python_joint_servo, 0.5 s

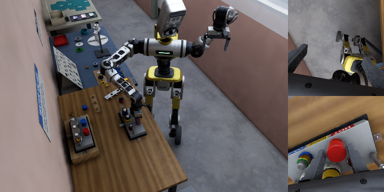R joints 90 31 -106 86 -89 74 127, 490 -140 933, 0 0 -100, 95 32 0, 44. L joints 9 143 26 92 -30 112 -156, 274 296 1380, 0 0 -100, 0 -100 0, 110. Torso joints 469. Base. Camera 1439 65 2097, -71 -12 -70, -14 99 -3
right.servo_j([1.574, 0.535, -1.843, 1.508, -1.554, 1.298, 2.220])
right.gripper.move(0.044)
left.servo_j([0.154, 2.504, 0.453, 1.606, -0.518, 1.947, -2.729])
left.gripper.move(0.110)
torso.move(0.469)
base.move(0.000, 0.000, 0.000)

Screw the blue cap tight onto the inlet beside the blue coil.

right.servo_j([1.643, 0.552, -1.835, 1.536, -1.503, 1.344, 2.188])
left.servo_j([0.154, 2.506, 0.454, 1.601, -0.518, 1.950, -2.730])
torso.move(0.468)
